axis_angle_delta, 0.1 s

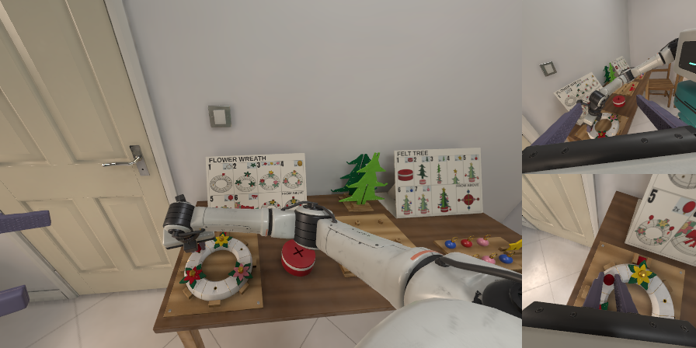R 609 -124 833, 40 -14 -90, -34 -94 -1, 24. L 437 97 1164, 3 -96 -28, -100 -2 -3, 128. Base. Head -36 30. Camera 143 -53 1364, 70 -51 -50, -59 -81 0

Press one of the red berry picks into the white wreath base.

right position: 0.0 0.0 -0.6; gripper: 1.7
base: 0.0 0.0 0.0
head: 0.1 0.1
